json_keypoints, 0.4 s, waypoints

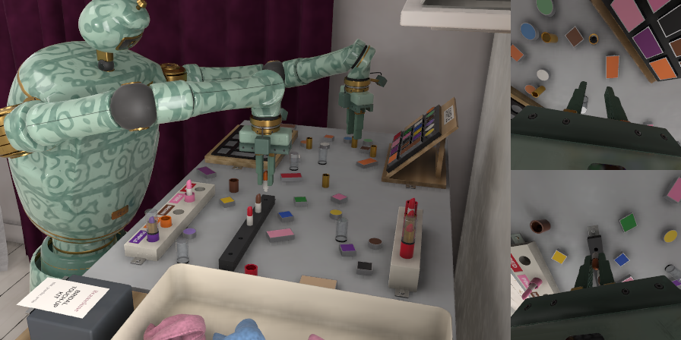R 566 90 74, 1 0 -100, 93 37 0, 12. L 613 464 89, 0 1 -100, 77 -63 -1, 34. Base. Camera 1199 -888 590, -52 76 -39, 83 56 0
{"right": {"points": [565.8, 89.7, 193.6, 551.5, 83.7, 73.5, 581.3, 95.4, 73.7]}, "left": {"points": [612.5, 462.1, 209.3, 634.0, 446.6, 89.2, 592.0, 480.9, 89.5]}, "base": [0.0, 0.0, 0.000]}

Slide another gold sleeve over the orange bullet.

{"right": {"points": [503.3, -47.3, 217.8, 490.4, -52.7, 97.7, 517.6, -42.1, 97.9]}, "left": {"points": [639.7, 524.6, 194.4, 660.0, 509.3, 74.1, 618.1, 543.6, 74.8]}, "base": [0.0, -0.1, 0.000]}
